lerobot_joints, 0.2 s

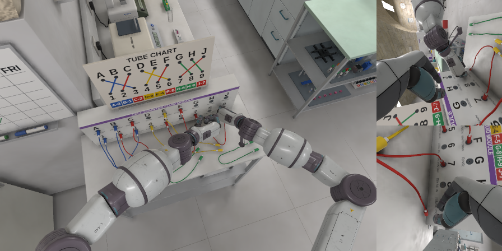R joints 131 56 -100 96 49 -38 -5, 943 -331 944, 60 -42 -68, 61 79 5, 8, tips 21 38 153, 24 78 155, 9 54 93. L joints 163 21 -123 98 58 -7 1, 849 -163 1132, 84 -21 -51, 21 98 -6, 8, tips 21 -38 153, 23 -78 155, 8 -54 93. Torso joints 307. Base. Camera 427 47 2002, 42 -13 -90, -29 -96 0
{"right_j1.pos": 131.2, "right_j2.pos": 56.4, "right_j3.pos": -99.6, "right_j4.pos": 96.1, "right_j5.pos": 49.3, "right_j6.pos": -38.3, "right_j7.pos": -5.3, "right_grip.pos": 7, "right_thumb_x.pos": 21.2, "right_thumb_y.pos": 37.5, "right_thumb_z.pos": 153.3, "right_index_x.pos": 23.6, "right_index_y.pos": 78.4, "right_index_z.pos": 155.0, "right_middle_x.pos": 8.7, "right_middle_y.pos": 54.0, "right_middle_z.pos": 93.0, "left_j1.pos": 162.8, "left_j2.pos": 20.6, "left_j3.pos": -122.7, "left_j4.pos": 98.1, "left_j5.pos": 58.3, "left_j6.pos": -7.1, "left_j7.pos": 0.8, "left_grip.pos": 6, "left_thumb_x.pos": 21.4, "left_thumb_y.pos": -38.1, "left_thumb_z.pos": 153.4, "left_index_x.pos": 23.3, "left_index_y.pos": -78.2, "left_index_z.pos": 155.0, "left_middle_x.pos": 8.3, "left_middle_y.pos": -54.0, "left_middle_z.pos": 93.0, "t1.pos": 306.7, "forward.pos": 0.0, "left.pos": 0.0, "turn_left.pos": 0.0}

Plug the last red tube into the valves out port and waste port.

{"right_j1.pos": 130.6, "right_j2.pos": 56.4, "right_j3.pos": -99.5, "right_j4.pos": 96.1, "right_j5.pos": 48.6, "right_j6.pos": -38.0, "right_j7.pos": -4.9, "right_grip.pos": 7, "right_thumb_x.pos": 21.5, "right_thumb_y.pos": 37.3, "right_thumb_z.pos": 153.2, "right_index_x.pos": 23.6, "right_index_y.pos": 78.3, "right_index_z.pos": 155.4, "right_middle_x.pos": 8.7, "right_middle_y.pos": 54.0, "right_middle_z.pos": 92.5, "left_j1.pos": 162.8, "left_j2.pos": 20.6, "left_j3.pos": -122.7, "left_j4.pos": 98.1, "left_j5.pos": 58.3, "left_j6.pos": -7.1, "left_j7.pos": 0.8, "left_grip.pos": 7, "left_thumb_x.pos": 21.4, "left_thumb_y.pos": -38.1, "left_thumb_z.pos": 153.4, "left_index_x.pos": 22.9, "left_index_y.pos": -78.5, "left_index_z.pos": 155.1, "left_middle_x.pos": 8.3, "left_middle_y.pos": -54.0, "left_middle_z.pos": 93.1, "t1.pos": 306.7, "forward.pos": 0.2, "left.pos": 0.0, "turn_left.pos": 0.0}
